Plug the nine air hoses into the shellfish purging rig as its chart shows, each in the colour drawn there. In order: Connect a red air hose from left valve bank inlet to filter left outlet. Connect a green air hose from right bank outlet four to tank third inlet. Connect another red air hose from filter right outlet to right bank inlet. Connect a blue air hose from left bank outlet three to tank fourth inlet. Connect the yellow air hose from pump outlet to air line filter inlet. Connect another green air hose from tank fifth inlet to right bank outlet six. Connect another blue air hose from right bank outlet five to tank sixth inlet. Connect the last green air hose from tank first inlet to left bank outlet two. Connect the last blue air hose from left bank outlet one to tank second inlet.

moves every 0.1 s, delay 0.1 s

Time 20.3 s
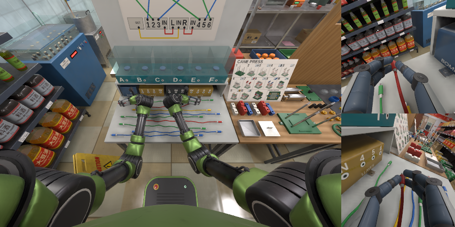C555 R544646389592534520533462414003t500499645i512519647m488519648e534644287 L413647385407535514528538588004t500502649i512481647m488481649e447648281 E500555

R500498499
hold
hold
hold
R497496498500497500500 L504496497500503500500
R493491498500493500500 L507492495500507500500
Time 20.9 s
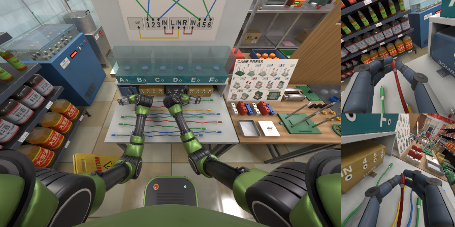C555 R543645389591534523535462415003t500499645i512519647m488519648e534644286 L414645385407534517530538587004t500502649i512481647m488481649e447648280 E500555

R487484496500487500500 L513486492500513500500
R481480495500482500500 L517482489500517500500
R476479494500479500500 L522480487500521500500
R472481494499477500500 L525481487500523500500
R469484495499476500500 L528484487500524500500
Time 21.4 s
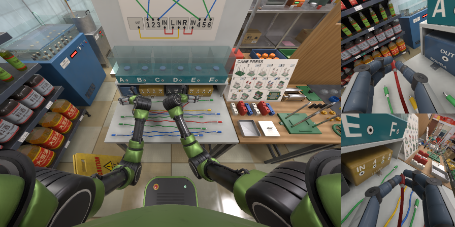C555 R537639388586534539551462423003t500499645i512519647m488519648e535646281 L419639383412534533545538580004t500502649i512481647m488481649e446651273 E500555

R468488495499476500500 L529487487500524500500
R467492496500476500500 L530491487500524501500
R466496497500476500500 L530493488500524501500
R466499498500476500500 L531497489500524500500
R466503500500476500500 L531499490500524500500
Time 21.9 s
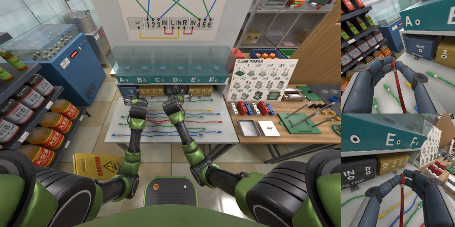C555 R523634387567534566574461446003t500499645i512519647m488519649e537649275 L432634379429534562570539559004t500502649i512481647m488481649e445653261 E500555

R467506501500476500500 L531503491500524500500
R467510503499475500500 L530506492500524500500
R469512505499475500500 L529509494500524500500
R471516507499475500500 L529511496500524500500
R473518509500476500500 L528514499500524500500
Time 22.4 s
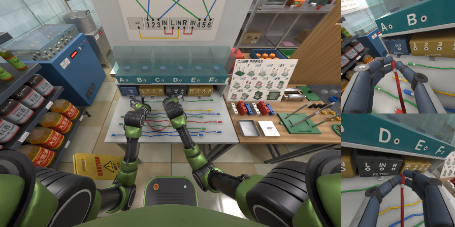C555 R508637389539535585588460476003t500499645i512519647m488519649e539651271 L445636376455534583587539531004t500502649i512481647m488481649e442654251 E500555

R475521512500476501500 L526516501500524500500
R477525516500478501500 L524519504500524500500
R479528520500482501500 L522521506500523500500
R483526523500488500500 L521524511500522500500
R489521524 L520527514500518500500
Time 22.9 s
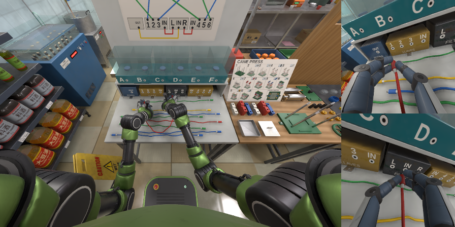C555 R496647395509535593592460506003t500499645i512519647m488519649e542651271 L457643377486534593592539499004t500502649i512481647m488481649e442654248 E500555

R494515523 L516526516500512500500
R498509521 L512522514
R500504513 L507513509
R501501506
hold
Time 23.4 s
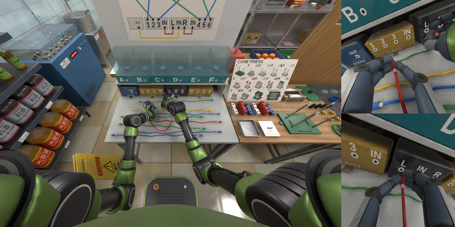C555 R493653405505535594591460510003t500499645i512519647m488519649e540649277 L464653383502534594590539484004t500502649i512481647m488481649e442654251 E500555

hold
hold
hold
hold
R500499500499501502500
R499499502499502504500
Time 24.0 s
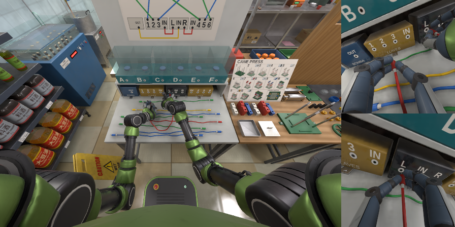C555 R493653405505535594591460511003t500499645i512519647m488519649e540648278 L464653383502534594590539484004t500502649i512481647m488481649e442654251 E500555

R498499504499504507500
R498499504499505508500
R498499504499505508500
R499498503499504507500
R500498504499502510500
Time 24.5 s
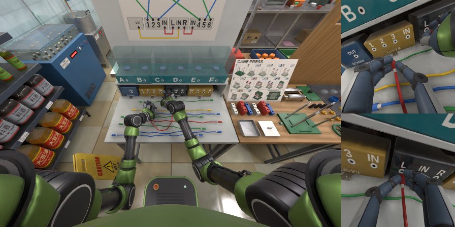C555 R492654407506537592595470506003t500499645i512519647m488519649e539648279 L464653383502534594590539484004t500502649i512481647m488481649e442654251 E500555

R501498505500501510500
R501500506502501498500
R499502505504500482500
R498503504505500468500
R498503503504500467500
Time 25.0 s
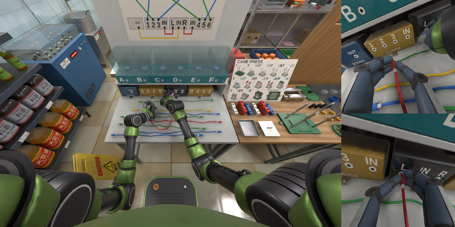C555 R492654409509535593594466504003t500499645i512519647m488520649e538647281 L464653383502534594590539484004t500502649i512481647m488481649e442654252 E500555

R500501504503500486500
R502498504503500510500
R504496504502500529500
R505495504501500533500
R503497503501500514500
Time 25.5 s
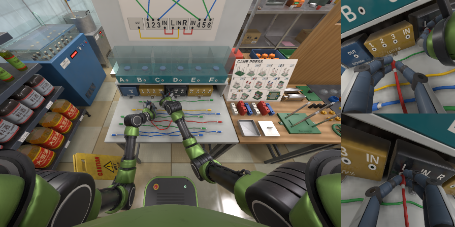C555 R492654410510532594594465502003t500500644i512519647m488520649e537647281 L464653384502534594590539484004t500502649i512481647m488481649e442654252 E500555

R501500503501500489500
R499502503501500471500
R499502503500500469500
R500500503500500487500
R502497503500500508500
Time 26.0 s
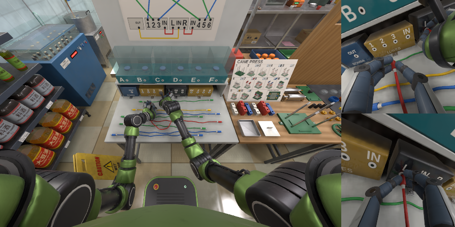C555 R492655410515529594586449502002t500500644i512519647m488520649e537647281 L464653384502534594591539484004t500502649i512481647m488481649e442654252 E500555

R503496501500500515500
R502496500
R501498500501499504500
hold
hold
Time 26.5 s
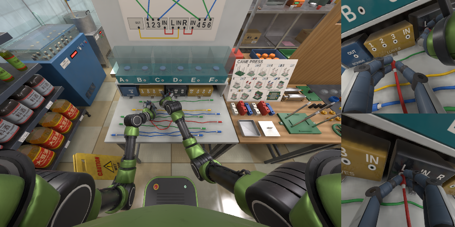C555 R492654410512531594592460502002t500500644i512519647m488520649e537647281 L464653383502534594590539484004t500502649i512481647m488481649e442654252 E500555

hold
R501498500t500510495m500482494
R501498499t500503499m500494499
Rt500499500i500501500m500501500
R501499499t500498500i500503500m500502500
R502500498502498500500t500497499i500504500m500503499
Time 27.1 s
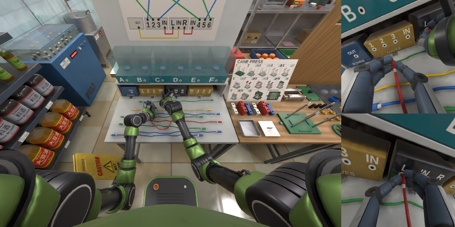C555 R492654409511531594592460502005t500499645i512520647m488522649e538647280 L464653383502534594590539484004t500502649i512481647m488481649e442654252 E500555

R503500495505497499500t500496500i500505500m500503499
R505501492509494499500t500484501m500502499
R506501490512492499500t500482501i500499500m500497499
R506501490512492499500t500489501i500496500m500494499
R505500492510494499500t500497500i500494500m500493499
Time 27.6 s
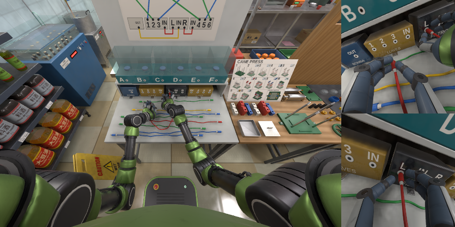C555 R494654407504521598591459505024t500483645i512524647m488523648e540649276 L464653383502534594590539484004t500502649i512481647m488481649e442654252 E500555

R503500494i500494500
Rm500497499
hold
hold
R502500500m500499500
R503500500
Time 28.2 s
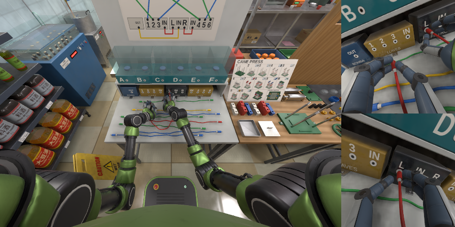C555 R494654405501514599591458505018t500482645i512517647m488517647e543651272 L464654383502534594590539484004t500502649i512481647m488481649e442654252 E500555

hold
R502500499
hold
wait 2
Rt500508500i500503500m500491500
Rt500513498m500484495
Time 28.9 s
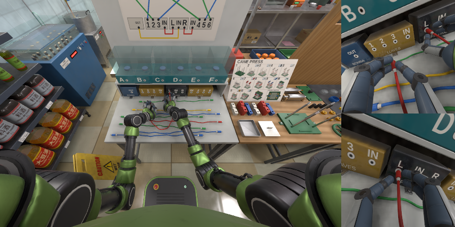C555 R495655406501515599591458505017t500482645i512517647m488516647e543651272 L464653383502534594590539484004t500502649i512481647m488481649e442654252 E500555

Rt500512498m500486495
Rt500509498
Rt500512496m500488493
Rt500512496m500483491
Rm500480489
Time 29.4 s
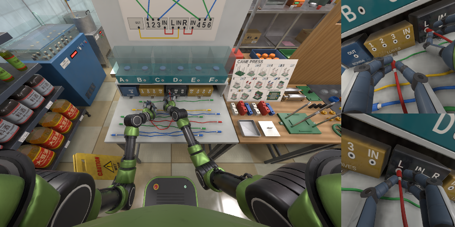C555 R495655406501515599591458506004t500493645i512520647m488507645e543651272 L464653383502534594590539484004t500502649i512481647m488481649e442654252 E500555

Rm500480488
Rm500480488
Rm500480488
Rm500497498
Rm500496498
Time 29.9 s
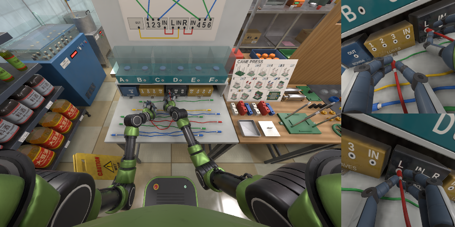C555 R495655406501515599591458506001t500494645i512520647m488503643e543651272 L464653383502534594591539484004t500502649i512481647m488481649e442654252 E500555

Rm500494496
Rm500490495
Rm500488494
Rm500487494
hold
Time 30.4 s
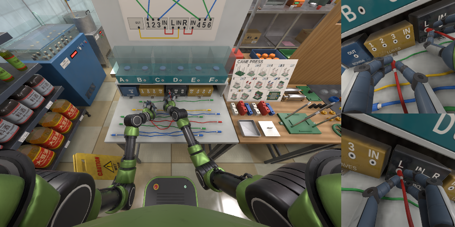C555 R495655406501515599591458506000t500496644i512520647m488500641e543651272 L464653383502534594591539484004t500502649i512481647m488481649e442654252 E500555

Rm500500501
Rm500501500
hold
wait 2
Rt500503498i500497500m500504503
Rt500483501m500516505
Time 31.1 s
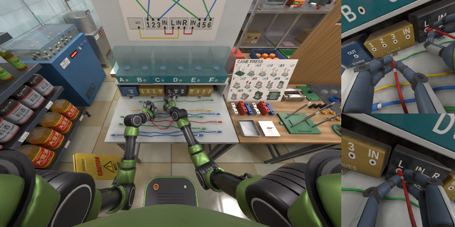C555 R495655405501515599591458506000t500497644i512520647m488503642e543651272 L464653383502534594591539484004t500502649i512481647m488481649e442654252 E500555

Rt500481502m500519506
Rt500481502m500518504
Rt500495501m500504501
Rt500502500m500497499
Rt500504500
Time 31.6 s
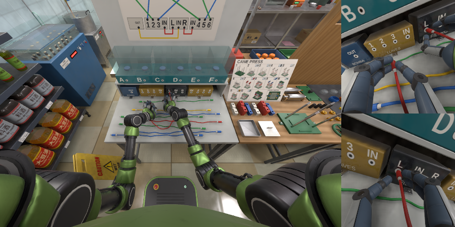C555 R495655406501514599591458505024t500478646i512517647m488522648e543651272 L464654383502534594590539484004t500502649i512481647m488481649e442654252 E500555

hold
hold
Rt500501500
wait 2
R501497500
R502496501
R502495502
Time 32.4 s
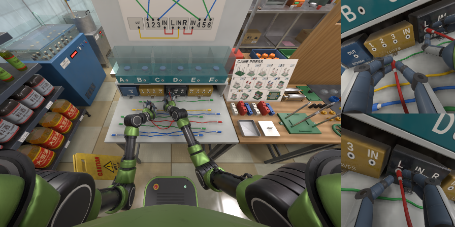C555 R495654406501515599591458505018t500482646i512517647m488517647e543651272 L464653383502534594590539484004t500502649i512481647m488481649e442654252 E500555

hold
hold
hold
Rt500510499i500503500m500491500
Rt500513498m500484495
hold
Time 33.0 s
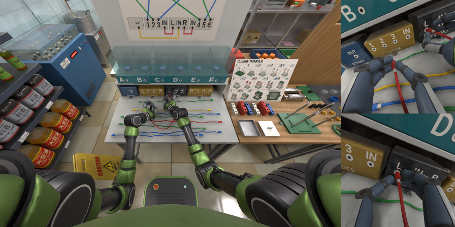C555 R496654406501514599591458505015t500485646i512517647m488515647e543650273 L464653383502534594590539484004t500502649i512481647m488481649e442654252 E500555

Rt500513496m500483492
Rt500516494m500479490
hold
hold
Rt500514494m500478489
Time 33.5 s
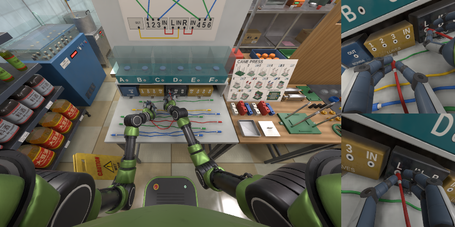C555 R496654406501515599591458506008t500491646i512520647m488512647e543650272 L464653383502534594590539484004t500502649i512481647m488481649e442654252 E500555

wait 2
Rt500507497m500488495
Rt500501500m500499500
Rt500498500i500502500m500501500
Rt500497500i500503500m500502500
Rt500496500i500505500m500503499
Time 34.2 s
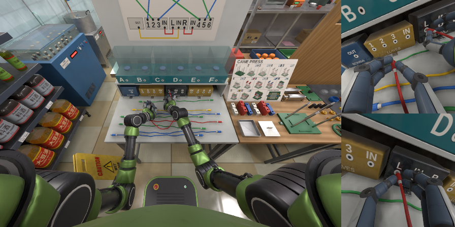C555 R496654406501515599591458505012t500489646i512521647m488514648e543650272 L464653383502534594590539484004t500502649i512481647m488481649e442654252 E500555

Ri500502500
Rt500497500i500498500
Rt500496500i500495500
Rt500497499i500494500
hold
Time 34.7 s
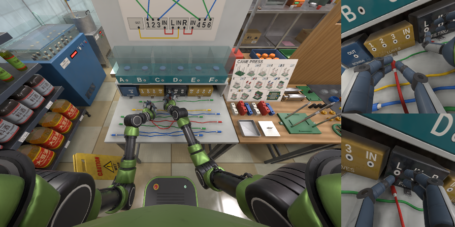C555 R496654406501514599591458505018t500484646i512520647m488517647e543650272 L464653383502534594590539484004t500502649i512481647m488481649e442654252 E500555

hold
R506495493t500495500i500503500m500504500
R514489487
R526480479499502500500
R536472474499505501500
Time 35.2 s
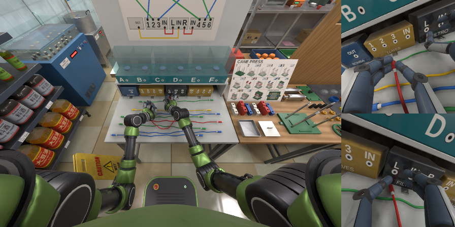C555 R498652404501515599591458505024t500479645i512520647m488520647e544651271 L464654383502534594590539484004t500502649i512481647m488481649e442654251 E500555

R544468471498508501500
R549466471497511501500 L501499499
R553466472497512501500 L504498500
R555467473496512501500 L507496502
R557468475497511501500 L512495506
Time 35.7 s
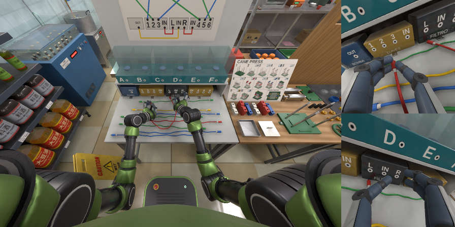C555 R518639392513519597591459496026t500478645i512521647m488521647e548653261 L465653384502534594590539484004t500502649i512481647m488481649e442654252 E500555

R558469476496511501500 L516495511
R559471477497511501500 L521496517500501500500
R560473477497512501500 L523497522
R561476478497512501500 L523500526
R562477479496512501500 L522501528
